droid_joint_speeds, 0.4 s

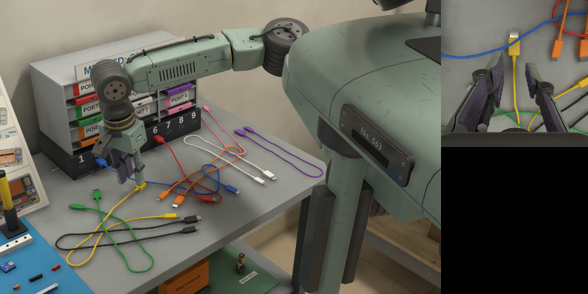R joints 6 109 -94 101 102 -91 143, 609 329 53, 11 -14 -98, -76 -65 0, 28. Torso joints 617. Base. Camera -392 490 737, 80 -29 -52, -33 -94 2

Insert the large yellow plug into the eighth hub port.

[-0.06, -0.05, -0.12, 0.03, -0.07, 0.11, 0.06, 0.80, 0.001, 0.000, 0.000, 0.000]
